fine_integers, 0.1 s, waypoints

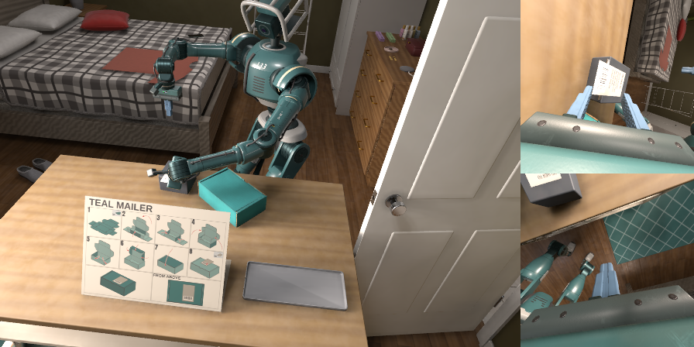R 477 -90 211, 0 0 -100, 78 -63 0, 0. L 570 237 130, -12 -73 -67, -45 -56 69, 53. Base. Camera 851 1276 973, -42 -67 -61, -87 49 7
47722,-8991,21066,28306,13565,54,0,57043,23665,13024,22319,-6002,1081,5278,0,0,0

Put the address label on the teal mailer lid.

47729,-9001,21050,28271,13630,28,0,58161,21431,10225,22409,-5969,1118,5278,-11,15,3
